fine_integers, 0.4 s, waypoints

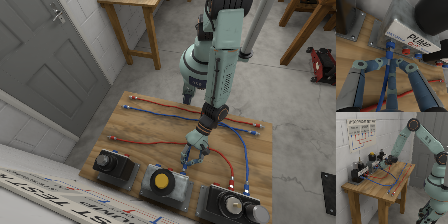R 593 28 951, 73 -28 -62, -26 -96 13, 4, tips 0 -19 144, 5 2 147, -3 3 147. Base. Camera 740 57 1631, -46 -22 -86, -29 95 -8
59349,2777,95101,26267,-2744,12275,358,0,-1888,14422,549,249,14745,-324,308,14687,0,0,0

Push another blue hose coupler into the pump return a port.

61362,2659,95101,26218,-2799,12332,4962,0,1339,12278,-3689,-2120,9756,3696,-2124,9787,-11,-1,0
